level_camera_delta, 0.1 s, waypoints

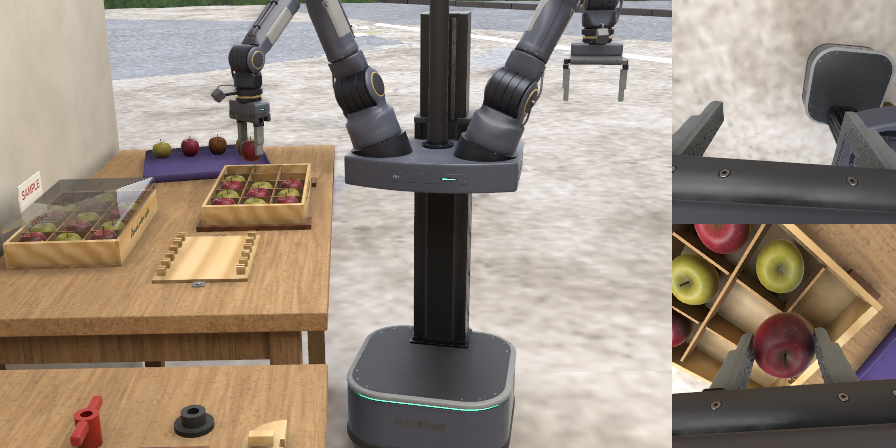R -225 462 2061, 0 100 0, -67 0 74, 53. L 585 327 1922, 0 100 0, -97 0 26, 110. Base. Camera 578, -1 31 95, 100 3 0

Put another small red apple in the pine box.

R526530468500501499494 L500500500 B500500500
